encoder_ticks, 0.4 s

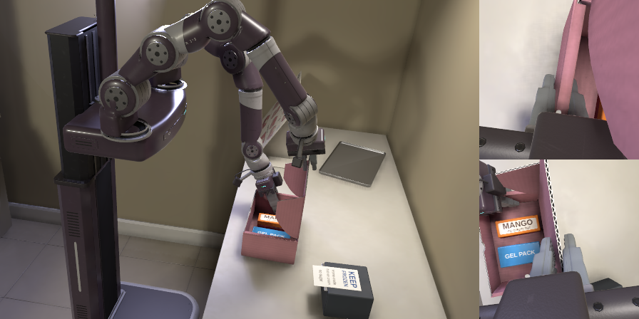R joints 3 40 6 96 -130 -38 45, 545 -111 1068, 21 46 -86, 97 -2 23, 14. L joints -27 51 45 76 34 -20 -10, 475 24 830, 46 -2 -89, -4 -100 0, 13. Torso joints 817. Base. Camera 477 -1278 1667, -9 88 -46, 99 15 8
2084,2500,2112,3135,570,1615,2556,14,1740,2624,2555,2918,2437,1821,1934,13,817,0,0,2048

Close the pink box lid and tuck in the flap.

2091,2306,2382,3253,1313,1677,1694,13,1741,2630,2556,2912,2433,1821,1934,0,814,0,0,2048
